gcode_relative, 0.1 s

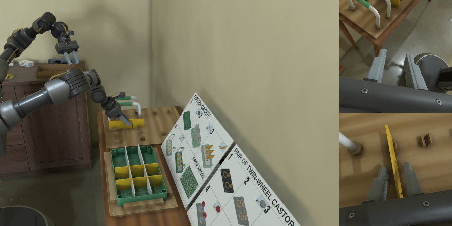R 681 -70 845, 63 -11 -77, -17 -99 0, 27. L 493 288 1062, 20 -69 -69, -96 -27 0, 31. Base. Camera 290 -1487 1606, 36 82 -44, 92 -39 3

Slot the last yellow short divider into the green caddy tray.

T1 G91 G1 X0.1 Y0.2 Z-0.3 A0.0 B0.0 C0.0 S0.2
